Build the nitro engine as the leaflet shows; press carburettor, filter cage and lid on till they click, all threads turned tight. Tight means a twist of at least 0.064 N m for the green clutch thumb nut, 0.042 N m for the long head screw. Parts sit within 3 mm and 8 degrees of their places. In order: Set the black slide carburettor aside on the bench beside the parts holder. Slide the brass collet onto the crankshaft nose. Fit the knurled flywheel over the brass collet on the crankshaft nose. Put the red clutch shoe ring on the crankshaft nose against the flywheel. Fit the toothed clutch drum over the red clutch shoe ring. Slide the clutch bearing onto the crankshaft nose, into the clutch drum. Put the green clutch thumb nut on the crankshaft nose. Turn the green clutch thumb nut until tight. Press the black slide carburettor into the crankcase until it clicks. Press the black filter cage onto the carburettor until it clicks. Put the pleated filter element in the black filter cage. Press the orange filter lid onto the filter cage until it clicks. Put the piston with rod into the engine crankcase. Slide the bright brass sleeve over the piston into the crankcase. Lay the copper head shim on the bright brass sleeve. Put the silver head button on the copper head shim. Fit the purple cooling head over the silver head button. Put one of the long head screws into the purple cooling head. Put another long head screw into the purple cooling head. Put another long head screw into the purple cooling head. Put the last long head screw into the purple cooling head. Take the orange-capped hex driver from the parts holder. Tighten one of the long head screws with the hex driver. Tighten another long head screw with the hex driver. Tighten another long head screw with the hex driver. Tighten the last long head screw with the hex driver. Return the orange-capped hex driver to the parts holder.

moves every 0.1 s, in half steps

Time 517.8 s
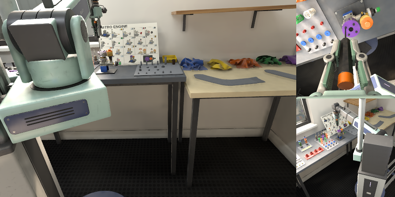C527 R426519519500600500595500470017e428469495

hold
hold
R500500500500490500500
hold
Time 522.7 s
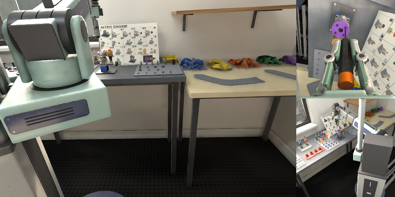C527 R426519519500600500461500592017e428470495

R500500500500332500500
R500500500500332500500
R498500500500332500500
R498500500500330500500
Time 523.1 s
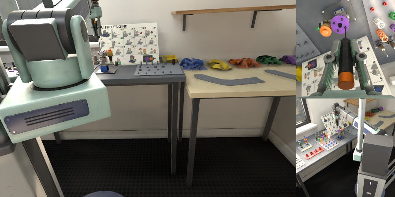C527 R426519519500600500404500528017e428470495

R498500500500330500500
R500500498500330500500
R500500498500332500500
R500500498500332500500
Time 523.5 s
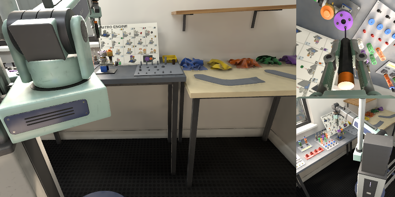C527 R426519519500600500418500443017e428470495

R500500500500332500500
R500500500500332500500
R502500500500332500500
R502500500500332500500
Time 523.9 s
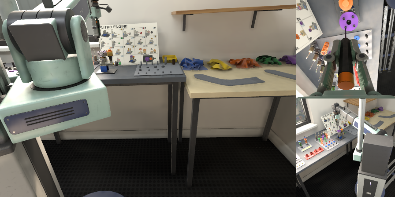C527 R426519519500600500492500400017e428470495

R502500500500330500500
R500500500500330500500
R500498500500330500500
R500498500500332500500
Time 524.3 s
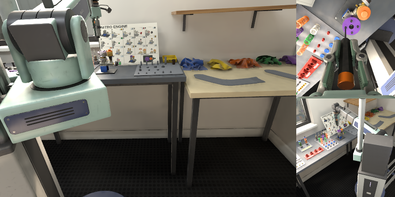C527 R426519519500600500573500432017e428470495

R502498500500340500500
R502500500500382500500
R502500500500428500500
R500500500
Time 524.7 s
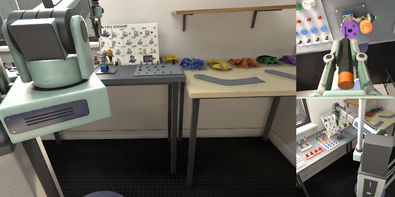C527 R427519519500600500599500486017e428469495

hold
hold
hold
R500506500500506500500
R500512500500520500500
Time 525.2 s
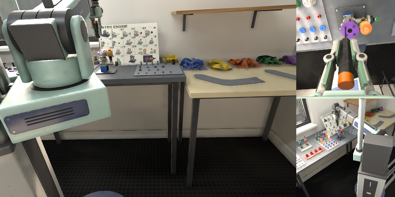C527 R427519519500600500599500489017e428470495

R500514500500562500500
R500508500500606500500
R500506500500642500500
R500506500500654500500
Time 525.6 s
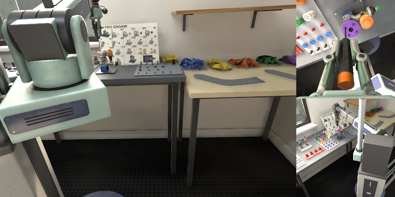C527 R427520519500600500586500448017e428470495

R500506500500634500500
R500506500500604500500
R500506500500578500500
R500506500500566500500
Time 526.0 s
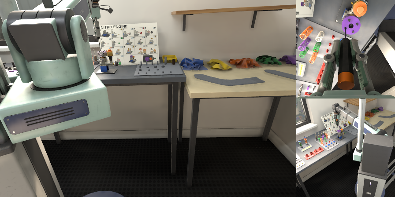C527 R427520519500600500543500410017e428470495

R498506500500560500500
R498506500500558500500
R498506500500556500500
R500506500500556500500
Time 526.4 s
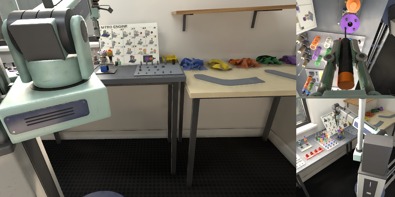C527 R426520519500600500509500400017e428470495

R500506500500558500500
R500506500500558500500
R500506502500558500500
R500506502500562500500
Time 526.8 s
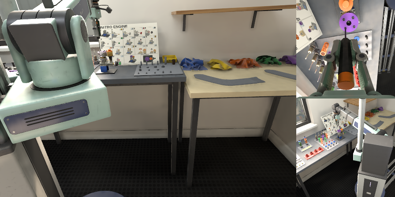C527 R426520519500600500479501402017e428470495

R500506502500590500500
R500506502500622500500
R500506502500650500500
R500506502500656500500
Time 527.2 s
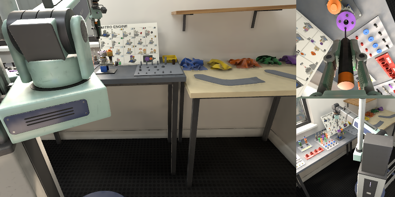C527 R426520519500600500431500428017e428470495

R500506502500628500500
R500506500500590500500
R500506500500558500500
R500506500500542500500
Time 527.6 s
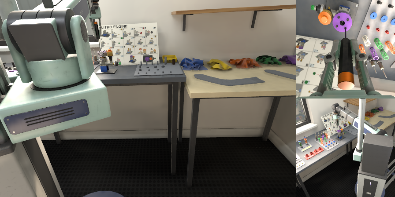C527 R426520519500600500403500477017e428470495

R500506500500534500500
R500506500500534500500
R500506500500550500500
R500506500500568500500
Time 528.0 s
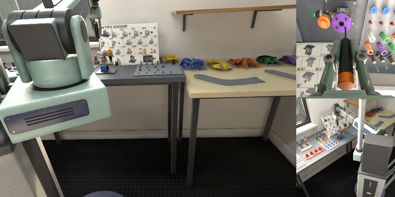C527 R426520519500600500400500496017e428470495

R500506500500582500500
R500506500500586500500
R500506500500572500500
R500506500500556500500
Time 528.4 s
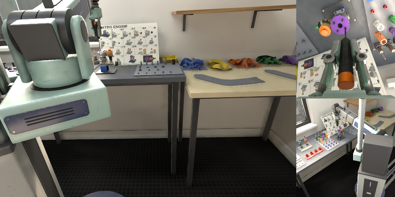C527 R426520519500600500407500538017e428470495

R500506500500542500500
R500506500500536500500
R500506500500532500500
R500506500500534500500
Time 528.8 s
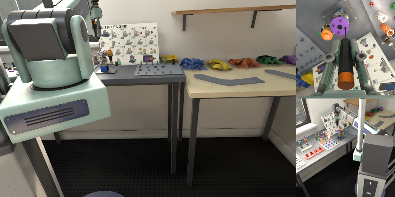C527 R426520519500600500417500556017e428470495

R500506500500550502500
R500506500500564502500
R500506500500564502500
R500506500498554500500
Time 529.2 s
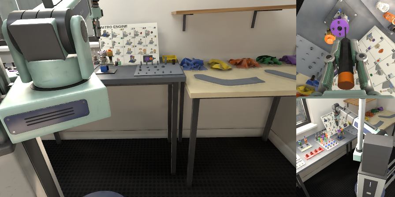C527 R426520519500600500436500577017e428471495

R500506500498542500500
R500506500498534500500
R500506500500532500500
R500506500500534500500
